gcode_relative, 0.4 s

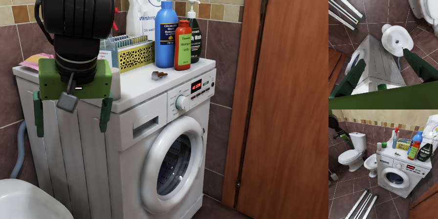R 828 225 924, 34 -7 -94, 51 85 12, 104. Camera 396 514 1188, 54 -73 -42, -80 -60 1

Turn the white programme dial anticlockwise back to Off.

G91 G1 X-23.2 Y-3.9 Z-15.6 A5.0 B4.5 C-14.4 S104.0
